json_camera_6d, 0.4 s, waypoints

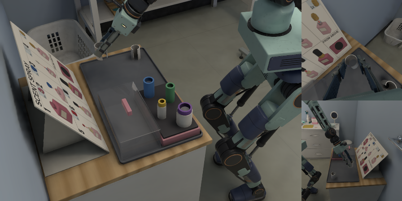R -172 -186 1171, -61 53 60, 10 -69 71, 40. Camera 803, -3 -72 -69
{"arm": {"position": [-0.172, -0.186, 1.171], "rotation": [-0.788, -0.494, -0.368, 0.101, -0.693, 0.714], "gripper": 0.040}}

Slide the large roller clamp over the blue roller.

{"arm": {"position": [-0.065, -0.141, 1.084], "rotation": [-0.762, -0.275, -0.586, -0.295, -0.658, 0.693], "gripper": 0.036}}
